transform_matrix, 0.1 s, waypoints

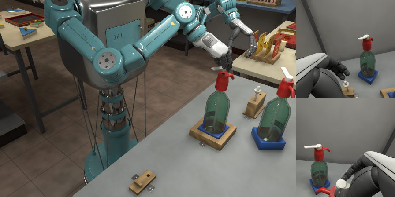R 569 40 315, 18 48 -86, 93 -36 0, 10, tips 15 29 124, 15 64 126, 6 44 65. L 530 261 282, 13 -48 -87, -96 -27 0, 55, tips 16 -12 125, 24 -82 126, 6 -82 125. Base. Camera 873 -697 690, -55 62 -56, 75 66 -1
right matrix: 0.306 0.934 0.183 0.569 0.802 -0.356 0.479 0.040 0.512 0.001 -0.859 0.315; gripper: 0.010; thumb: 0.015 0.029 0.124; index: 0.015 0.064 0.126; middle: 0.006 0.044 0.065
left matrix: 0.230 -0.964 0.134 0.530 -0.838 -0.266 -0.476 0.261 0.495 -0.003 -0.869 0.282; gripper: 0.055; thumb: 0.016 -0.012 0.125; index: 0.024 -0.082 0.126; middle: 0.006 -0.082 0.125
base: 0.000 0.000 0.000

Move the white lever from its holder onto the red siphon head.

right matrix: 0.299 0.936 0.187 0.567 0.803 -0.352 0.481 0.043 0.516 0.006 -0.856 0.311; gripper: 0.000; thumb: 0.016 0.036 0.123; index: 0.016 0.058 0.125; middle: 0.006 0.044 0.066
left matrix: 0.225 -0.966 0.129 0.530 -0.838 -0.259 -0.480 0.260 0.497 0.000 -0.868 0.283; thumb: 0.016 -0.011 0.125
